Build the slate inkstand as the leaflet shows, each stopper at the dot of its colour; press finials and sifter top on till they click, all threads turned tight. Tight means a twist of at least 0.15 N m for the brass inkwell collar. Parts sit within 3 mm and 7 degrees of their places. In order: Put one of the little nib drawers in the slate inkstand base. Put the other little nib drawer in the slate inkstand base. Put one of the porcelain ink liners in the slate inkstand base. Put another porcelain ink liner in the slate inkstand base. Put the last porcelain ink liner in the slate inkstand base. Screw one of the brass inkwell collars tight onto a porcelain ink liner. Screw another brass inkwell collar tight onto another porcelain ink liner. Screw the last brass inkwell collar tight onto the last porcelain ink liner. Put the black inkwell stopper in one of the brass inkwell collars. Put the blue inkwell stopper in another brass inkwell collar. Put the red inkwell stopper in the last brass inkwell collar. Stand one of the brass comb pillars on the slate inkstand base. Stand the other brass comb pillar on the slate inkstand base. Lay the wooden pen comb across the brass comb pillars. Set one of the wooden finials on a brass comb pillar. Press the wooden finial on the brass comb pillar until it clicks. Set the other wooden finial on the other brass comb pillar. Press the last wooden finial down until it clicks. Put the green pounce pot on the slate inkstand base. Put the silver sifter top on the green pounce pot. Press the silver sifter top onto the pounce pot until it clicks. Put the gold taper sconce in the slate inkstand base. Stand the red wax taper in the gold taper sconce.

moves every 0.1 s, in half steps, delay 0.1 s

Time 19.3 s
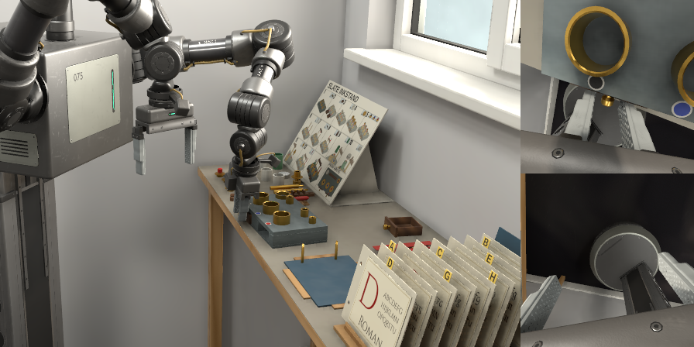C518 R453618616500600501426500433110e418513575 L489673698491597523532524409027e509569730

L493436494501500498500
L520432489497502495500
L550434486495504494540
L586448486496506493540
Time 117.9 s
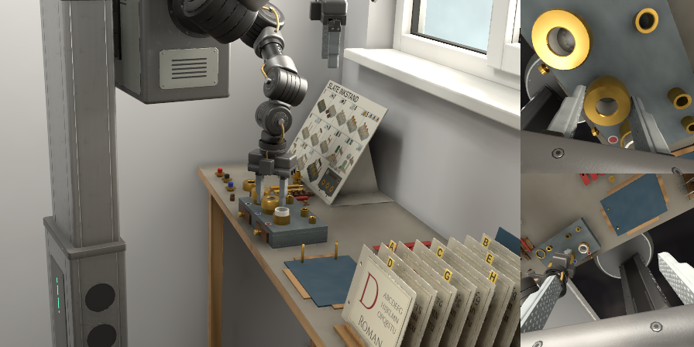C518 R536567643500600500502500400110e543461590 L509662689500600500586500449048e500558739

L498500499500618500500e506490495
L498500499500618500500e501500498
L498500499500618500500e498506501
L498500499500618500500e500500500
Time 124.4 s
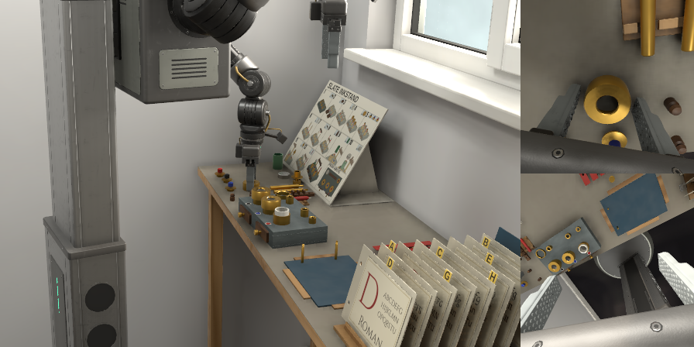C518 R536567643500600500502500400110e543461590 L496676763500600500493500400059e457561777

L500500500500500500494
hold
L500500500500500500494
hold
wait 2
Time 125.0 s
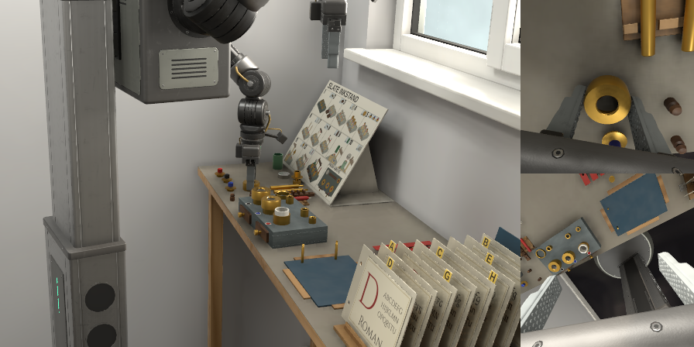C518 R536567643500600500502500400110e543461590 L496676763500600500493500400048e457561777

hold
L501484498500496500500
L500464494501492498500
L505448476501480498500
L507444454500468500500e509472505
L513448435499454502500
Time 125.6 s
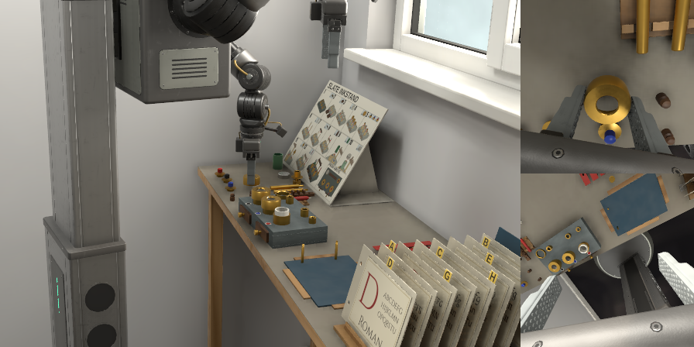C518 R536567644500600500502500400110e543461590 L497670761501600500500500400048e455558779

L516456425499446502500
L517464422499442502500
L515470421500440500500
L514474423500438500500
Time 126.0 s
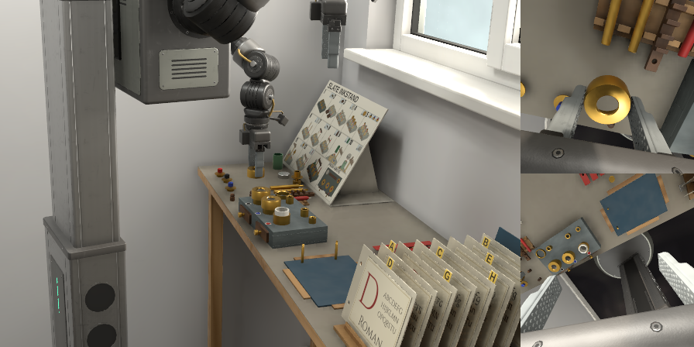C518 R536567643500600500502500400110e543461590 L500661747500600500535500406048e460556777

L513476427500436500500
L513480427500434500500
L513482427500434500500e547508468
L515484427500434500500
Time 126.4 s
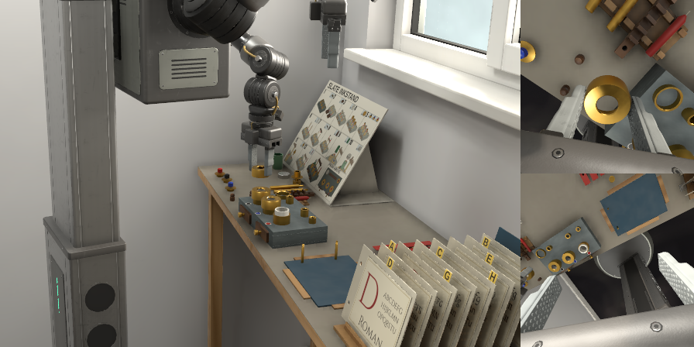C518 R536567643500600500502500400110e543461590 L503656731500600500573500431048e468558772

L515484429500434500500
L513486427498434501500e556494458
L513486427498434499500e560488453
L515486427500434500500e566478446
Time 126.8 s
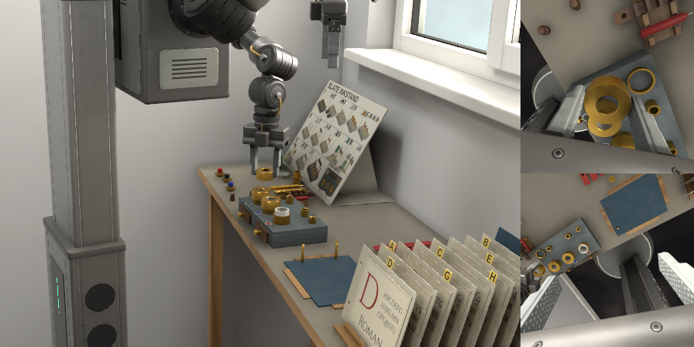C518 R536567643500600500502500400110e543461590 L506653717500600500596500471048e478559765

L515488427500434500500e561486443
L516488425499436502500e562480439
L514492423499436502500e554492437
L515492421500438500500e554490430
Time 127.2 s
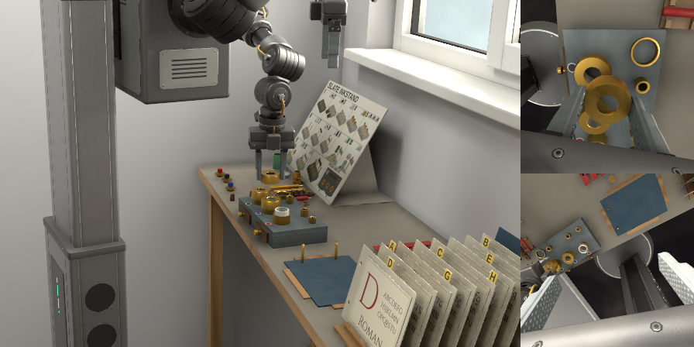C518 R536567643500600500502500400110e543461590 L509650701500600500599500517048e491556753

L514494417500440500500e551492425
L517498415500442500500e546500422
L517504415500446500500e537512423
L514512425500456500500e532508428
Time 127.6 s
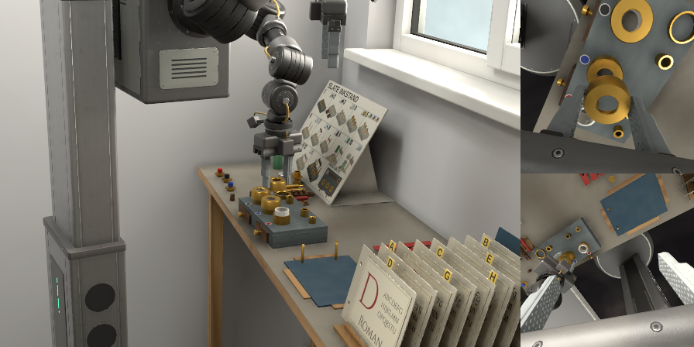C518 R536567643500600500502500400110e543461590 L512649685500600500583500556048e502554738

L512518439498468499500e525504436
L506524464499480498500e511512462
L502526486e501518482
L500518500500496500500
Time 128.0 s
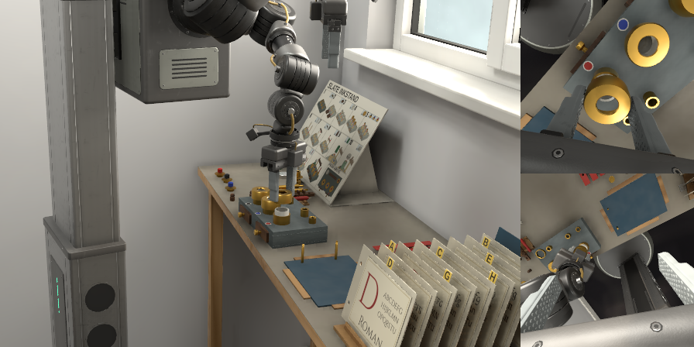C518 R536567643500600501502501400110e543461590 L515653672500600500566500575048e507556726

hold
L500500500500500500500
hold
hold
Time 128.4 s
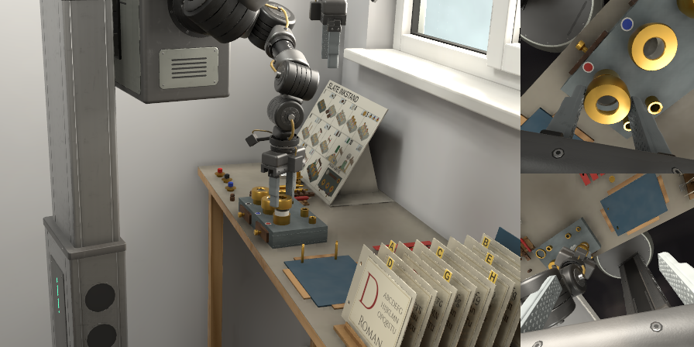C518 R536567643500600500502500400110e543461590 L515655672500600500565500576048e507558725

L499506498
L499512498
L498514499
L500512500
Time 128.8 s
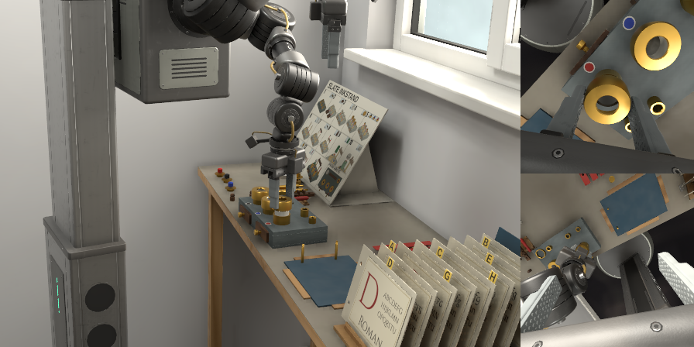C518 R536567643500600500502500400110e543461590 L515657671500600500565500576048e507559724

L500512500
L500512500
L500510500
L500508500
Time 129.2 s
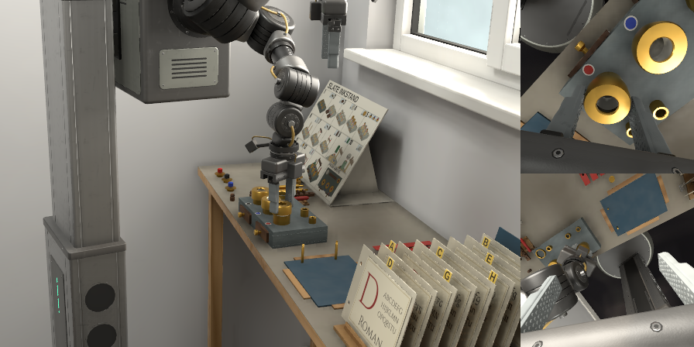C518 R536567643500600500502500400110e543461590 L515659671500600500565500576048e506561724

L500510500
L500510500500508500500
L500506500500546500500
L498502499500588500500
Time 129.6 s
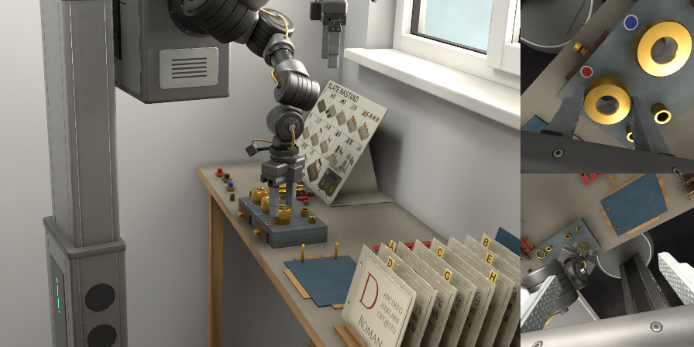C518 R536567643500600500502500400110e543461590 L515661672500600500566500575048e506562724

L498502499500612500500e515470484
L498502499500618500500
L498502499500618500500e507486490
L498502499500620500500
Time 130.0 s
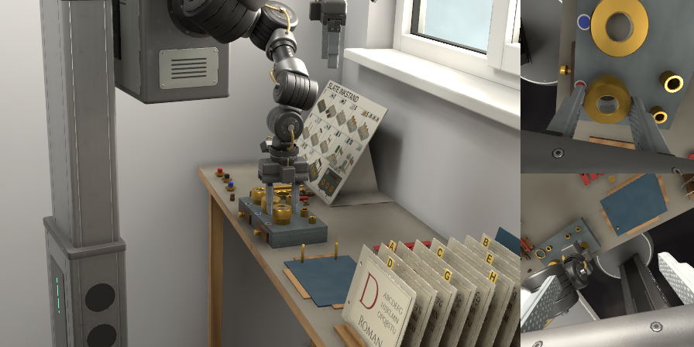C518 R536567643500600500502500400110e543461590 L515661672500600500599500514048e508557722

L498502499500618500500e501500496
L498502499500618500500e501502498
L498502499500618500500e498508501
L500502500500620500500e498506501
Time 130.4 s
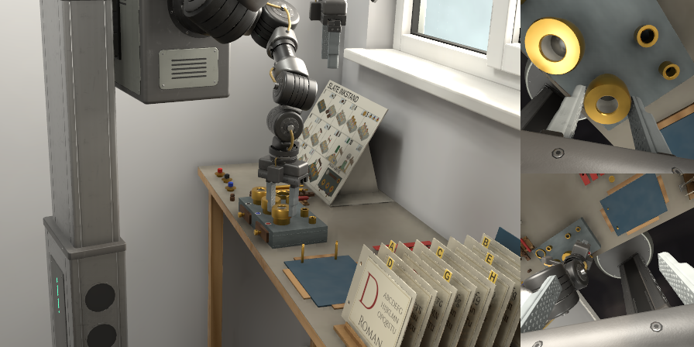C518 R536567643500600500502500400110e543461590 L515661672500600500577500436048e509556721

L500502500500618500500e500500500
L500502500500618500500e501500498
L500502500500618500500e501500498
L500502500500618500500e498506501
